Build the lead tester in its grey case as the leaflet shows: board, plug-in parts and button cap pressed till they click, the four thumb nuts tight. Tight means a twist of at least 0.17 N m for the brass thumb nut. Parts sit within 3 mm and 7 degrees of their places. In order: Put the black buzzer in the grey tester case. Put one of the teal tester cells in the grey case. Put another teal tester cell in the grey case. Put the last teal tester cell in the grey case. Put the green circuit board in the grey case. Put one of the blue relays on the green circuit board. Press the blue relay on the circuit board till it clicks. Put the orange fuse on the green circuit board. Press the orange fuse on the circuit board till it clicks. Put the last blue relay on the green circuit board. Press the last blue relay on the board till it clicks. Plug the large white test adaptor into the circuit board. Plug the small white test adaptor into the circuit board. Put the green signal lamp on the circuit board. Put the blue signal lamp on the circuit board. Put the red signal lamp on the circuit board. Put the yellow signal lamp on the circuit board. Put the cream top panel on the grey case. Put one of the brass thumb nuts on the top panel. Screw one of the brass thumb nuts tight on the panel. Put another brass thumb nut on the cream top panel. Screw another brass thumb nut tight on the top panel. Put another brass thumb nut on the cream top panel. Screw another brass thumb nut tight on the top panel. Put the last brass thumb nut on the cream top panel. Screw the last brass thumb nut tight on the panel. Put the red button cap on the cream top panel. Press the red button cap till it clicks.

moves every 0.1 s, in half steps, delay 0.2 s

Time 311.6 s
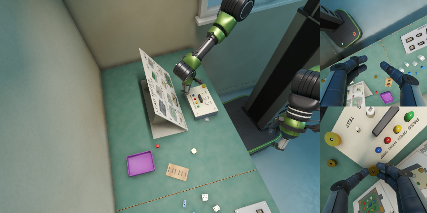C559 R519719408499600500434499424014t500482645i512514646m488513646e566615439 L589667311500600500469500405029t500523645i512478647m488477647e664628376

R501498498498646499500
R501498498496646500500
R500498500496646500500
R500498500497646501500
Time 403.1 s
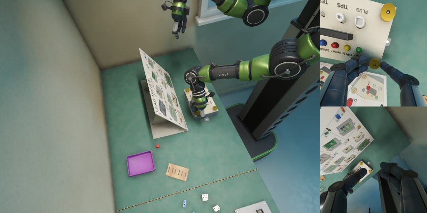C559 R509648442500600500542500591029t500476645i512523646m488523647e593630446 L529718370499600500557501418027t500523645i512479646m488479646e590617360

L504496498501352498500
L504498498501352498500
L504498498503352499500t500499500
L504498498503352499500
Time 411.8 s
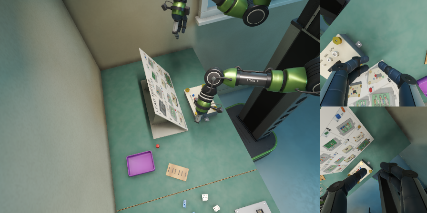C559 R510648442500600500542500591029t500476645i512523646m488523647e593630446 L531702351500600501465501406018t500517645i512482646m488483646e620629348

L508478423498380499500
L507478425500380500500
L504476426505384512500
L504476426507390527500
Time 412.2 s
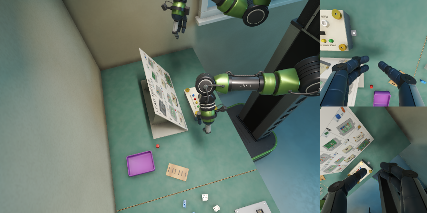C559 R510648442500600500542500591029t500476645i512523646m488523647e593630446 L532698338499600501535501406020t500519645i512482646m488482646e612627347

L500476430511392541500
L494476436512394547500
L484476444516392544500
L475476452519392539500
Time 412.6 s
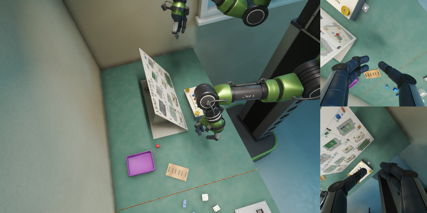C559 R510648442500600500542500591029t500476645i512523646m488523647e593630446 L531694326478597500583519447020t500519646i512482646m488482646e615628343

L466476464526390531500
L458478473528388523500
L453478481534388513500
L450480487536388502500
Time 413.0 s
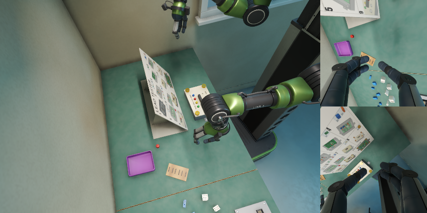C559 R510648442500600500542500591029t500476645i512523646m488523647e593630446 L525690319461592491591540511020t500519646i512482646m488482646e616628340

L447478492539390488500
L441478498540394475500
L436478502538404460500
L433478503537414450500
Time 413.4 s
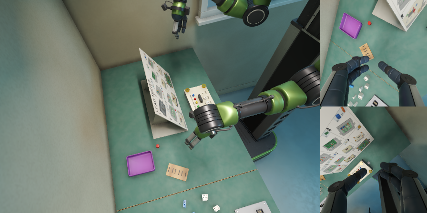C559 R510648442500600500542500591029t500476645i512523646m488523647e593630446 L516687317472595489564528572020t500519646i512482646m488482646e604624335

L430476505529412459500
L429476507519400476500
L427476510508390491500
L424474511503384499500
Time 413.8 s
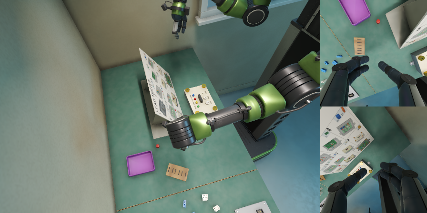C559 R509648442500600500542500591029t500476645i512523646m488523647e594630446 L504683318499600498519502598020t500519646i512482646m488482646e583612328

L417472511501382503500
L412472511500384504500
L417474511500400504500
L429480509498422503500
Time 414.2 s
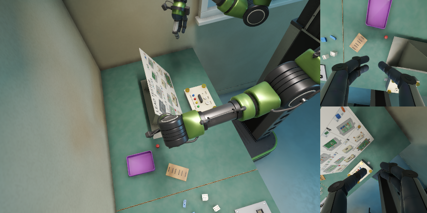C559 R510647442500600500542500591029t500476645i512523646m488523647e594630446 L490679320502600500452501588020t500519646i512482646m488482646e580610328

L455488506498454503500
L480492502498478503500
hold
hold
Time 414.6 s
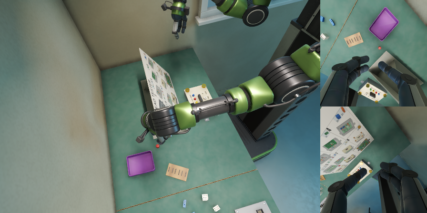C559 R509648442500600500542500591029t500476645i512523646m488523647e594630446 L480677321501600500424500565020t500519646i512482646m488482646e576608330

hold
hold
L501500498
R500502500 L501502498
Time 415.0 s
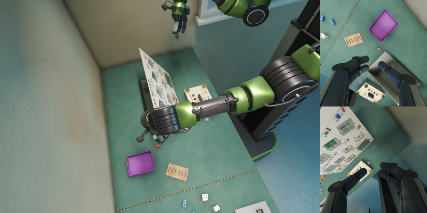C559 R510648442500600500542500591029t500476645i512523646m488523647e594630446 L480676321500600500424500565020t500519646i512482646m488482646e577609330

R502508501e497510501 L503508499e497506498
R503522499e497524501 L503520499e497520498
R504536500e497540501 L504536500e496536500
R503550499e500548500 L503550499e496544500
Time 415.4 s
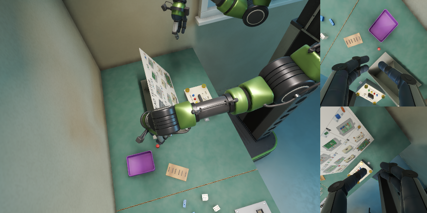C559 R509649442500600500542500591029t500476645i512523646m488523647e594631446 L480678321500600500424500565020t500519646i512482646m488482646e577610330

R503560499e503552499 L502560501e494546499
R503560499e503552499 L502558501e494548499
R503558499e500552500 L502556501e496548500
R502552501e498552499 L503552499e497548498
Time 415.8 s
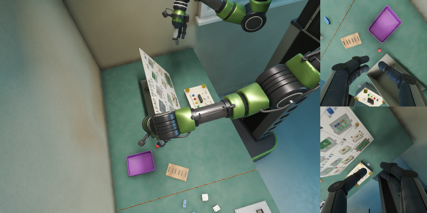C559 R510659442500600500542500591029t500476645i512523646m488523647e594640446 L480688321500600500424500565020t500519646i512482646m488482646e577618330

R503548499e497552501 L504550500e497548498
R503548499e497550501 L503548499e497548498
R503546499e497552501 L503546499e497548498
R502548501e497552501 L503548499e497548498
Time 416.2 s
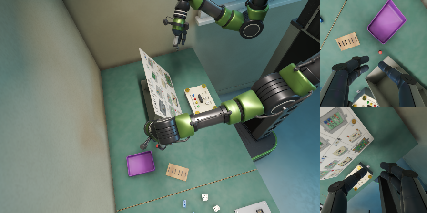C559 R510668442500600500542500591029t500476645i512523646m488523647e594648446 L480697321500600500424500565020t500519646i512482646m488482646e577627330

R502548501e497552501 L503548499e497548498
R502548501e497552501 L503548499e497548498
R503550499e497552501 L502550501e496548500
R503550499e497552501 L502548501e496550500
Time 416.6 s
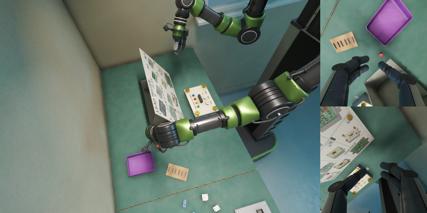C559 R510677442500600500542500591029t500476645i512523646m488523647e594657446 L480706321500600500424500565020t500519646i512482646m488482646e577636330

R503552499e497552501 L502550501e496550500
R503550499e497552501 L503550499e498550499
R503544499e495552501 L504544500e498550499
R503532499e492548502 L504532500e500546500
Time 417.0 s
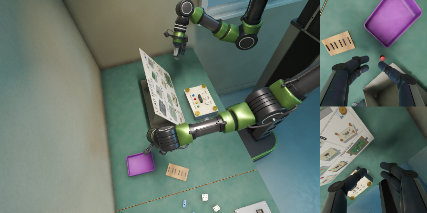C559 R510686442500600500542500591029t500476645i512523646m488523647e594666446 L480715321500600500424500565020t500519646i512482646m488482646e576645330

R502518501e492530502 L503518499e498530499
R502506501 L502506501
hold
hold
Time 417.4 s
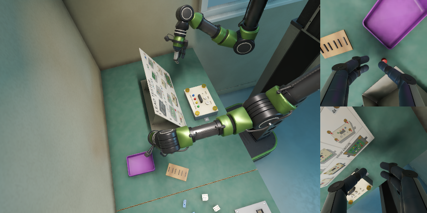C559 R510690442500600500542500591029t500476645i512523646m488523647e593672446 L480719321500600500424500565020t500519646i512482646m488482646e577651330

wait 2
L498502508
L491504520
L482508534
L477512542
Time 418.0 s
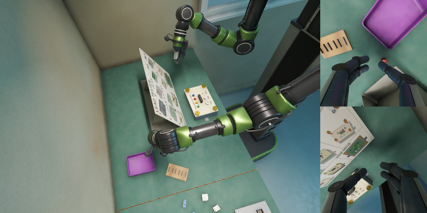C559 R510690442500600500542500591029t500476645i512523646m488523647e593672446 L480719322500600500424500565020t500519646i512482646m488482646e576650331

L480512537
L485506529
L494502515
hold
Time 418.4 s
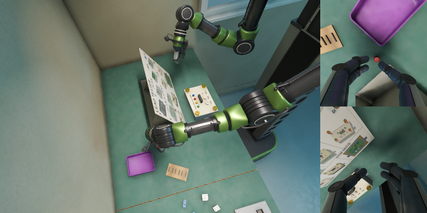C559 R510690442500600500542500591029t500476645i512523646m488523647e593672446 L476721328500600500424500565020t500519646i512482646m488482646e572648333

hold
hold
hold
hold
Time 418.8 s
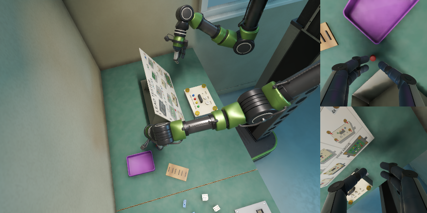C559 R510690442500600500542500591029t500476645i512523646m488523647e594672446 L475721329500600500424500565020t500519646i512482646m488482646e572647333

hold
hold
hold
L504500500
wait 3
L502514501
L502532501
L502544501
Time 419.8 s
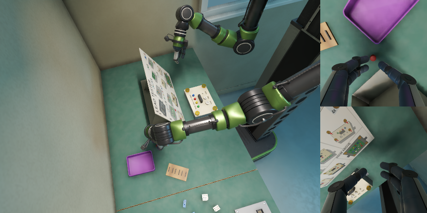C559 R510690442500600500542500591029t500476645i512523646m488523647e594672446 L475722329500600500424500565020t500519646i512482646m488482646e572647333

L502544501
L504530500
L504514500
hold
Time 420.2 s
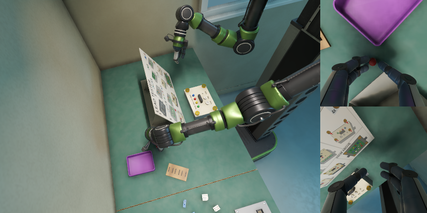C559 R510690442500600500542500591029t500476645i512523646m488523647e594672446 L475730330500600500424500565020t500519646i512482646m488482646e569644333

Lt500496500i500503500m500503500
Lt500495500i500504500m500504500
Lt500495500i500504500
Lt500495500i500504500m500504500
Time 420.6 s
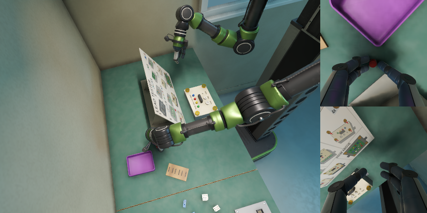C559 R510690442500600500542500591029t500476645i512523646m488523647e594672446 L475730330500600500424500565015t500516646i512484646m488484646e569644333

Lt500495500i500504500m500504500
Lt500500499i500501500m500501500
Lt500497498i500502499m500501499
Lt500495498i500503499m500502499
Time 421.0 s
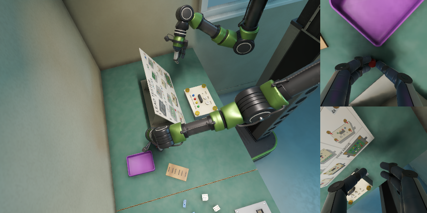C559 R510690442500600500542500591029t500476645i512523646m488523647e594672446 L475730330500600500424500565010t500514646i512486647m488486647e569644333

hold
Lt500496499m500503499
Li500503499
hold
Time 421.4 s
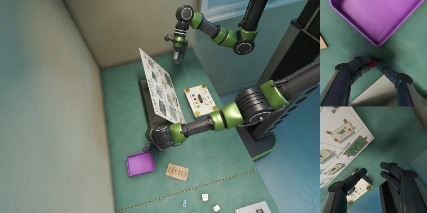C559 R510690442500600500542500591029t500476645i512523646m488523647e594672446 L475730330500600500424500565009t500512645i512486647m488486646e569644333

hold
L508478495
L520460486
L555444463500502500500
L591442445500504500500
L624444448498506499500
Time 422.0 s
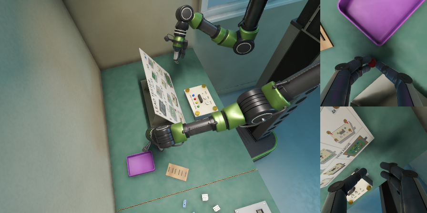C559 R509690442500600500542500591029t500476645i512523646m488523647e594672446 L478725328500600500424500565009t500512645i512486647m488486646e575649333

L641448470498508499500
L647452503499508497500
L646456533499510497500
L641460560499510497500
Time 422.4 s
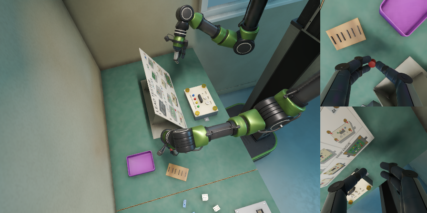C559 R510690442500600500542500591029t500476645i512523646m488523647e593672446 L500716321499600499427500568009t500512645i512486647m488486646e597663334

L634464579498510499500
L621468597498510499500
L606474611499510497500
L584482629499512497500
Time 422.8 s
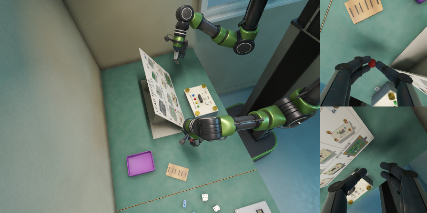C559 R510690442500600500542500591029t500476645i512523646m488523647e593672446 L523709333499600498431501572009t500512645i512486647m488486646e618671341

L564488643499512497500
L545492652501510498500
L531496656500510500500
L524498656500510500500
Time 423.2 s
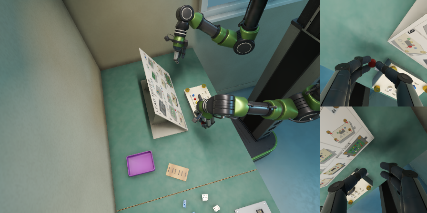C559 R510690442500600500542500591029t500476645i512523646m488523647e593672446 L535707356500600497436502577009t500512645i512486647m488486646e630672345

L521500657500510500500
L521504657500508500500
L520510651500506500500
L518522631502506501500
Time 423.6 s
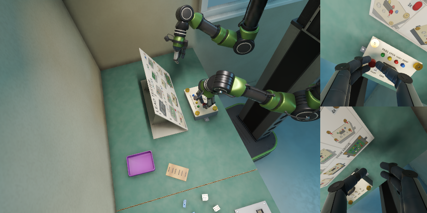C559 R510690442500600500542500591029t500476645i512523646m488523647e593672446 L539707383500600496440503580009t500512645i512486647m488486646e629672346

L514534601
L508538561
L504536528
L503524506
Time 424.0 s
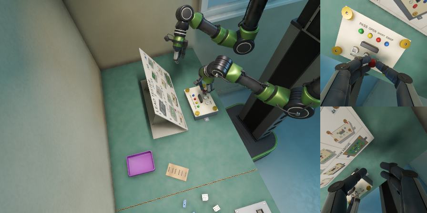C559 R510690442500600500542500591029t500476645i512523646m488523647e593672446 L541712402499600495442503582009t500512645i512486647m488486646e626672350

hold
hold
hold
hold
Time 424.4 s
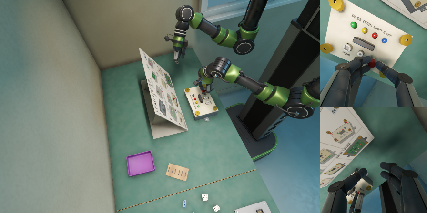C559 R510690442500600500542500591029t500476645i512523646m488523647e593672446 L541715403499600496442503582009t500512645i512486647m488486646e627672349

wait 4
L500500500498502503500
L497502501496502507500t500498499i500504498
L497502501496502507500
hold
hold
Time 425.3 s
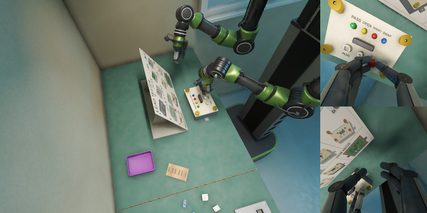C559 R510690442500600500542500591029t500476645i512523646m488523647e593672446 L541715403497600495443503582009t500513645i512487646m488486646e627672349

hold
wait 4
L504500498501498503500
L504502498
L504506498
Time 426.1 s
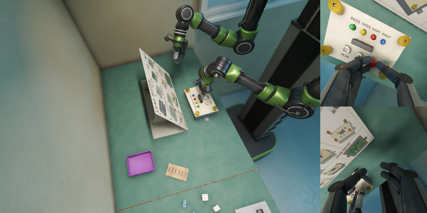C559 R510690442500600500542500591029t500476645i512523646m488523647e593672446 L541715403496600494443502582009t500513645i512487646m488487646e627672349

L503508499
L503510499
hold
L501504498
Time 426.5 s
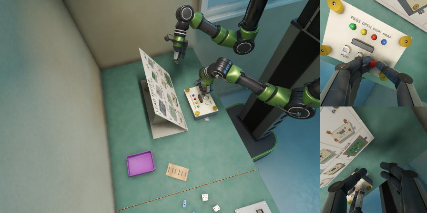C559 R510690442500600500542500591029t500476645i512523646m488523647e593672446 L541717403495600494442502582009t500513645i512487646m488487646e628672349

hold
hold
hold
Li500502499m500502499
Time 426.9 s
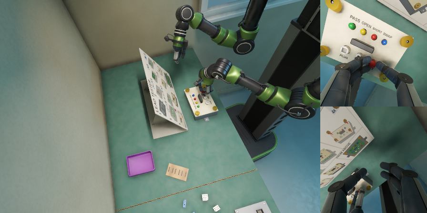C559 R510690442500600500542500591029t500476645i512523646m488523647e593672446 L541717403495600495442502582009t500513645i512487646m488487646e628672349

Lt500499500i500501500m500501500
Lt500501500i500499500m500499500
Lt500502500i500498500m500497500
Lt500504500i500497500m500496500
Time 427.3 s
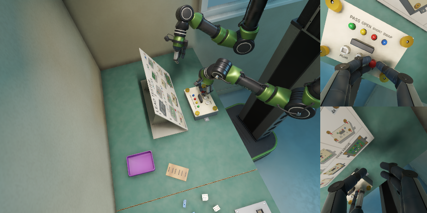C559 R510690442500600500542500591029t500476645i512523646m488523647e593672446 L541717403495600495442502582011t500514646i512486646m488487646e628672349

Li500497500
Lt500503500i500498500
hold
L502496501i500499500
